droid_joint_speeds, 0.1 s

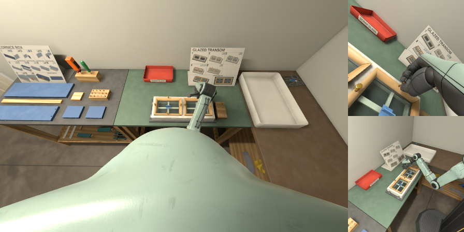R joints 23 16 104 12 -81 -22, 647 -181 109, 7 -8 -99, 100 0 7, 2, tips 19 44 149, 31 66 150, 9 64 150, -13 50 72. Torso joints 693. Base. Head 0 62. Camera 95 0 814, 47 0 -88, 0 -100 0

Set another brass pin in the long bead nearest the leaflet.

[0.00, -0.01, 0.00, 0.00, 0.01, 0.00, 1.00, 0.000, 0.000, 0.000, 0.000, 0.000, 0.000, 0.000, 0.000, 0.000, 0.000, 0.000, 0.000, 0.000, 0.000, 0.000, 0.00, 0.00, 0.00]
